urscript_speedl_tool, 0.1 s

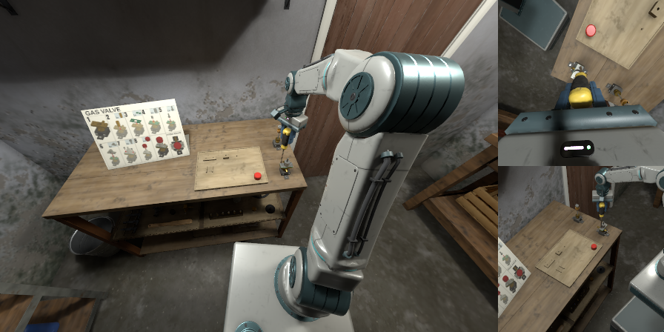R 158 456 535, 0 100 0, -64 0 77, 33. Camera 691, 0 77 64, 100 0 0

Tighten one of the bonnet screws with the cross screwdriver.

speedl(in_tool([-0.014, -0.008, 0.034, 0.00, 0.00, 0.00]), a=5)
rq_move(201)
